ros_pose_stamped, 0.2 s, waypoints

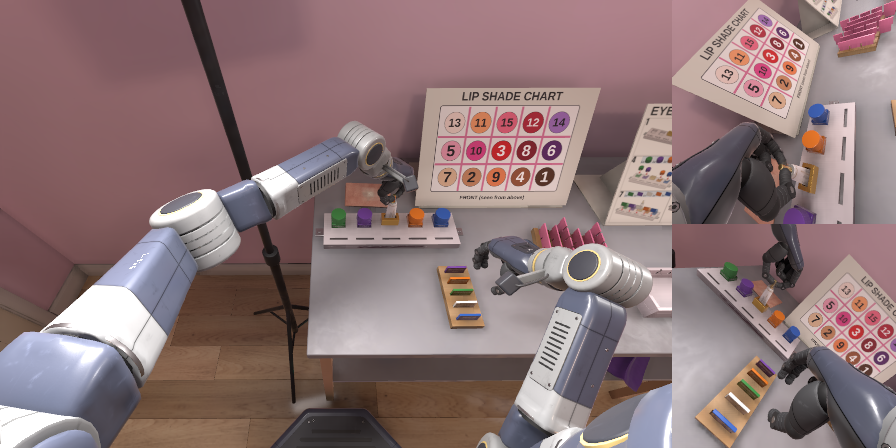R 404 -309 97, -1 0 -100, 98 19 -1, 43, tips 14 18 124, 23 76 125, 7 76 126, -10 40 66, -21 39 60. L 609 -137 102, -2 0 -100, -66 75 2, 0, tips 18 -36 106, 19 -55 108, 6 -44 66, -10 -41 58, -21 -40 53. Base. Head 0 53. Camera 108 -1 663, 60 0 -80, 0 -100 0
right_pose: {position: {x: 0.4043, y: -0.3095, z: 0.0967}, orientation: {x: -0.636, y: -0.772, z: 0.002, w: 0.002}}
right_gripper: {position: 0.0427}
right_thumb: {thumb_x: 0.0144, thumb_y: 0.0184, thumb_z: 0.1240}
right_index: {index_x: 0.0235, index_y: 0.0760, index_z: 0.1252}
right_middle: {middle_x: 0.0066, middle_y: 0.0763, middle_z: 0.1258}
right_ring: {ring_x: -0.0097, ring_y: 0.0403, ring_z: 0.0662}
right_little: {little_x: -0.0214, little_y: 0.0388, little_z: 0.0599}
left_pose: {position: {x: 0.6085, y: -0.1375, z: 0.1015}, orientation: {x: 0.353, y: -0.936, z: -0.005, w: 0.009}}
left_gripper: {position: 0.0000}
left_thumb: {thumb_x: 0.0182, thumb_y: -0.0360, thumb_z: 0.1059}
left_index: {index_x: 0.0187, index_y: -0.0548, index_z: 0.1078}
left_middle: {middle_x: 0.0062, middle_y: -0.0436, middle_z: 0.0657}
left_ring: {ring_x: -0.0095, ring_y: -0.0406, ring_z: 0.0582}
left_little: {little_x: -0.0213, little_y: -0.0402, little_z: 0.0530}
base: {forward: 0.0000, left: 0.0000, turn_left: 0.000}
head: {pan: 0.002, tilt: 0.919}

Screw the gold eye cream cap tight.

right_pose: {position: {x: 0.4042, y: -0.3096, z: 0.0967}, orientation: {x: -0.636, y: -0.772, z: 0.003, w: 0.002}}
right_gripper: {position: 0.0431}
right_thumb: {thumb_x: 0.0139, thumb_y: 0.0181, thumb_z: 0.1240}
right_middle: {middle_x: 0.0066, middle_y: 0.0762, middle_z: 0.1259}
right_ring: {ring_x: -0.0097, ring_y: 0.0404, ring_z: 0.0657}
right_little: {little_x: -0.0212, little_y: 0.0388, little_z: 0.0600}
left_pose: {position: {x: 0.6093, y: -0.1386, z: 0.1007}, orientation: {x: 0.202, y: -0.979, z: -0.004, w: 0.010}}
left_thumb: {thumb_x: 0.0193, thumb_y: -0.0504, thumb_z: 0.0980}
left_index: {index_x: 0.0220, index_y: -0.0410, index_z: 0.0987}
left_middle: {middle_x: 0.0063, middle_y: -0.0441, middle_z: 0.0633}
left_ring: {ring_x: -0.0100, ring_y: -0.0414, ring_z: 0.0569}
left_little: {little_x: -0.0213, little_y: -0.0409, little_z: 0.0514}
base: {forward: 0.0000, left: -0.0001, turn_left: 0.000}
